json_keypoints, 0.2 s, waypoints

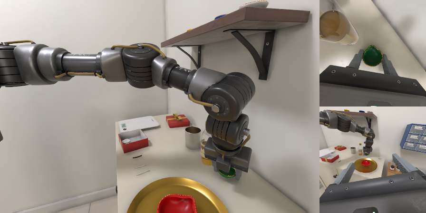R 442 -9 270, 48 87 -7, 84 -43 33, 110. L 647 500 25, 5 39 -92, 99 -14 -1, 53. Camera 652 75 365, -46 84 -30, 88 47 -5
{"right": {"points": [384.3, -113.6, 278.9, 387.4, 19.5, 249.1, 496.4, -36.9, 291.9]}, "left": {"points": [641.7, 453.4, 135.3, 683.5, 494.4, 24.4, 611.5, 504.9, 25.0]}}

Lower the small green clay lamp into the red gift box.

{"right": {"points": [384.0, -113.8, 279.1, 387.1, 19.3, 249.2, 496.1, -37.1, 292.1]}, "left": {"points": [636.1, 438.6, 163.1, 675.2, 480.1, 52.3, 608.8, 489.7, 52.8]}}
